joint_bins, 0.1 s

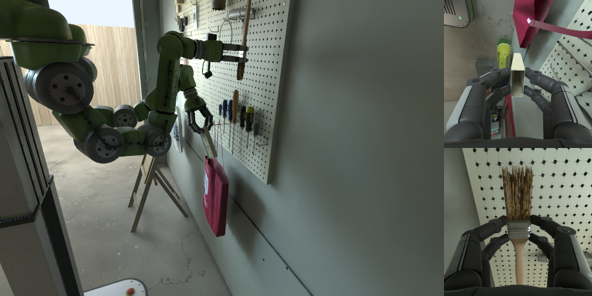R joints -25 23 42 104 124 100 64, 631 -56 1466, 100 0 -6, 0 100 0, 34, tips 18 -23 146, 18 26 146, -18 26 146, -18 -23 146. L joints -5 -10 82 60 141 150 -34, 536 73 1153, 24 -37 -89, 96 22 17, 15, tips 18 15 146, 18 -17 146, -18 -17 146, -18 15 146. Torso joints 796. Camera 203 -857 1468, 39 84 -38, 91 -40 4

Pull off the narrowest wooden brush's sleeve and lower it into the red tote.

130 129 123 127 133 117 134 38 128 128 128 128 128 128 128 128 128 128 128 128 128 128 128 128 128 128 128 2 128 128 128 128 128 128 128 128 128 128 128 128 128
